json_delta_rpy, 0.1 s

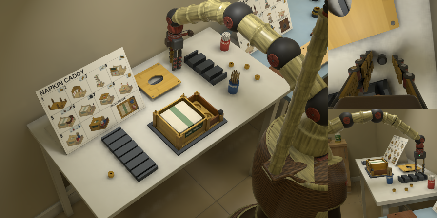R 803 215 23, 1 0 -100, 100 3 1, 44. Base. Camera -621 863 1447, 61 -25 -75, -38 -92 0

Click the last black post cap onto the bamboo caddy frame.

{"arm": {"grip": 0.03}}
